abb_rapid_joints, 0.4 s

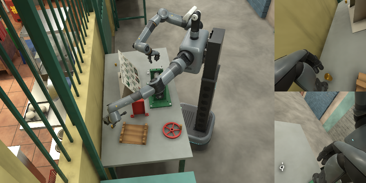R joints 115 18 -98 81 -51 105 15, 357 75 226, 0 1 -100, -47 -88 -1, 34, tips 17 22 123, 26 72 125, 6 72 125, -13 40 67. L joints 44 89 -73 49 153 -53 -74, 479 684 59, 1 1 -100, -93 36 -1, 34, tips 17 -21 123, 26 -72 125, 6 -72 125, -13 -40 66. Torso joints 642. Base. Camera -245 1540 1547, 33 -60 -73, -92 -39 -9
T_ROB_R: MoveAbsJ [114.7,17.7,-98.3,81.3,-51.0,104.9,15.1], vmax, fine, tool0;
T_ROB_R: g_MoveTo 34.0;
T_ROB_R: Set_thumb [16.6,21.6,123.4];
T_ROB_R: Set_index [25.9,72.5,124.6];
T_ROB_R: Set_middle [5.6,71.6,124.6];
T_ROB_R: Set_ring [-13.1,40.2,66.9];
T_ROB_L: MoveAbsJ [43.6,89.5,-72.6,49.4,153.0,-52.6,-74.4], vmax, fine, tool0;
T_ROB_L: g_MoveTo 34.0;
T_ROB_L: Set_thumb [16.8,-21.4,123.3];
T_ROB_L: Set_index [25.8,-71.9,124.6];
T_ROB_L: Set_middle [5.6,-72.0,124.8];
T_ROB_L: Set_ring [-13.1,-40.2,66.4];
Set_torso [641.9];
Set_base [0.0,0.0,0.0];

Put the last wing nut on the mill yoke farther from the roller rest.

T_ROB_R: MoveAbsJ [117.2,17.3,-101.0,84.5,-58.9,103.0,-0.5], vmax, fine, tool0;
T_ROB_R: g_MoveTo 34.3;
T_ROB_R: Set_thumb [16.7,21.9,123.4];
T_ROB_R: Set_index [25.8,72.5,124.6];
T_ROB_R: Set_middle [5.6,71.3,124.6];
T_ROB_R: Set_ring [-13.1,40.2,67.0];
T_ROB_L: MoveAbsJ [43.6,89.5,-72.6,49.5,153.0,-52.6,-74.4], vmax, fine, tool0;
T_ROB_L: g_MoveTo 34.2;
T_ROB_L: Set_thumb [16.9,-21.3,123.3];
T_ROB_L: Set_index [25.7,-71.9,124.6];
T_ROB_L: Set_middle [5.6,-72.8,124.3];
T_ROB_L: Set_ring [-13.2,-39.7,66.5];
Set_base [0.1,0.0,0.0];
